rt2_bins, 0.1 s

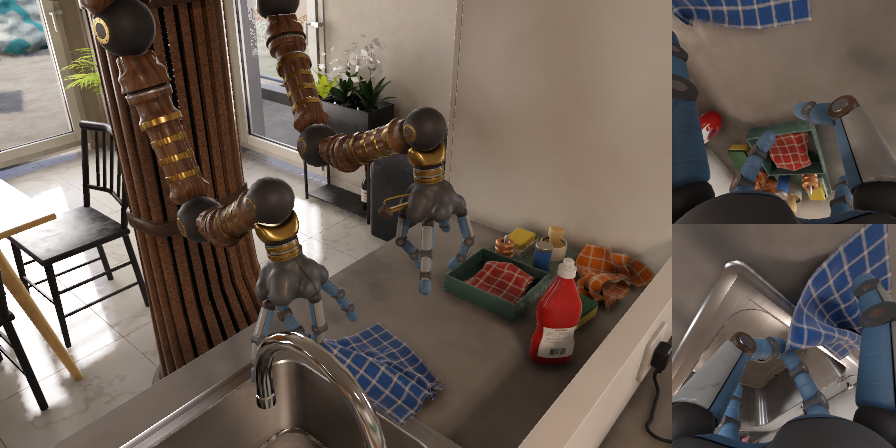R 669 -372 982, 25 -3 -97, 95 -17 25, 0, tips 0 -10 176, 116 0 177, -2 8 175, -115 0 177. L 769 -67 1038, 17 -3 -98, -93 -34 -15, 43, tips 0 31 179, 144 0 160, 0 -31 179, -144 0 160. Base. Camera 1223 -991 1686, -54 69 -48, 80 60 -3

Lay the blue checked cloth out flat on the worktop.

0 125 126 126 126 129 131 255 128 128 128 128 128 128 128 128 128 128 128 128 131 123 126 130 130 118 198 128 128 128 128 128 128 128 128 128 128 128 128 128 128 128
